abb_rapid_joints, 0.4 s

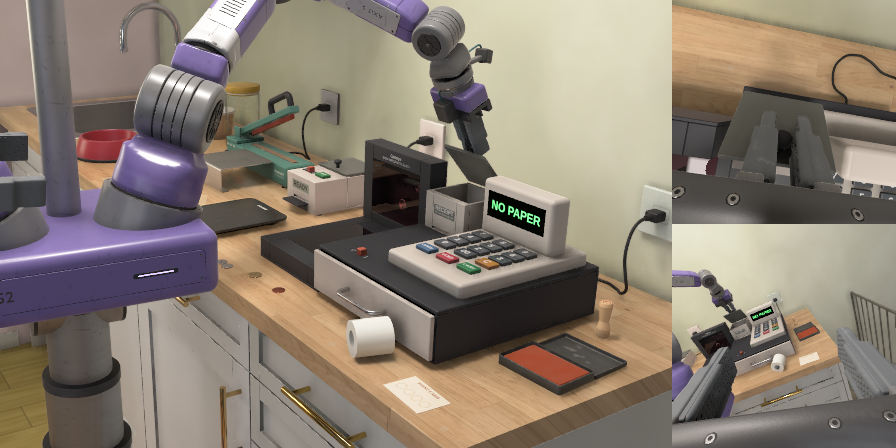R joints 14 26 -4 105 62 88 56, 430 -107 379, -1 100 -7, 98 0 -18, 94. L joints -33 -36 -86 104 101 -54 69, 76 692 243, -5 44 -90, 99 11 0, 17. Torso joints 371. Camera 1289 -206 606, -84 43 -33, 45 89 2
T_ROB_R: MoveAbsJ [14.2,26.1,-4.3,105.1,61.6,88.2,55.7], vmax, fine, tool0;
T_ROB_R: g_MoveTo 94.0;
T_ROB_L: MoveAbsJ [-33.2,-36.1,-86.4,104.4,101.3,-54.2,68.7], vmax, fine, tool0;
T_ROB_L: g_MoveTo 17.2;
Set_torso [371.4];

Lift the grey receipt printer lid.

T_ROB_R: MoveAbsJ [14.2,26.1,-4.3,105.1,61.5,88.2,55.7], vmax, fine, tool0;
T_ROB_L: MoveAbsJ [-48.1,-42.8,-92.5,79.9,111.0,-68.7,49.5], vmax, fine, tool0;
T_ROB_L: g_MoveTo 0.5;
